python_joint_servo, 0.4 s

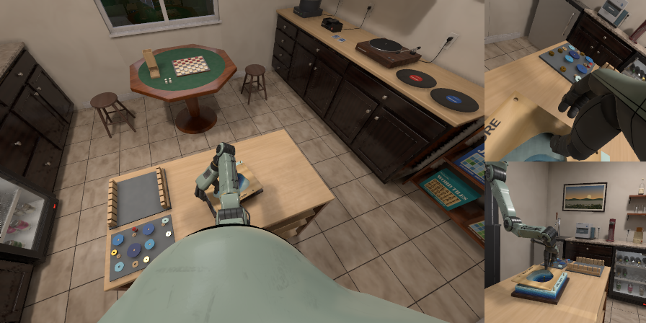R joints 1 26 64 35 -110 -106, 545 91 95, -11 0 -99, -39 92 4, 42, tips 19 25 149, 31 86 150, 8 87 149, -13 48 79. Torso joints 783. Base. Camera 103 -11 954, 59 -9 -80, -15 -99 0
arm.servo_j([0.026, 0.462, 1.117, 0.619, -1.921, -1.852])
arm.gripper.move(0.042)
arm.move_thumb(0.019, 0.025, 0.149)
arm.move_index(0.031, 0.086, 0.150)
arm.move_middle(0.008, 0.087, 0.149)
arm.move_ring(-0.013, 0.048, 0.079)
torso.move(0.783)
base.move(0.000, 0.000, 0.000)

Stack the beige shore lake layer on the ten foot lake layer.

arm.servo_j([0.023, 0.463, 1.069, 0.611, -1.879, -1.879])
arm.move_thumb(0.019, 0.025, 0.148)
